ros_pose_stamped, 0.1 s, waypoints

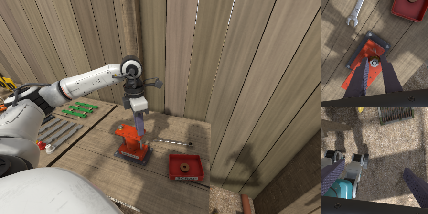R 300 -270 362, 0 0 -100, 0 -100 0, 128. L 385 372 169, 0 0 -100, -44 -90 0, 26. Base. Camera 138 56 547, 64 53 -56, 64 -77 0
right_pose: {position: {x: 0.2998, y: -0.2699, z: 0.3615}, orientation: {x: -1.000, y: 0.001, z: 0.000, w: 0.001}}
right_gripper: {position: 0.1280}
left_pose: {position: {x: 0.3850, y: 0.3717, z: 0.1694}, orientation: {x: 0.974, y: -0.225, z: 0.001, w: 0.002}}
left_gripper: {position: 0.0260}
base: {forward: 0.0000, left: 0.0000, turn_left: 0.000}

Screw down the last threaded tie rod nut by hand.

right_pose: {position: {x: 0.2997, y: -0.2698, z: 0.3611}, orientation: {x: -1.000, y: 0.001, z: 0.000, w: 0.001}}
left_pose: {position: {x: 0.3838, y: 0.3732, z: 0.1674}, orientation: {x: 0.998, y: -0.067, z: -0.003, w: 0.004}}
base: {forward: 0.0001, left: 0.0000, turn_left: 0.000}
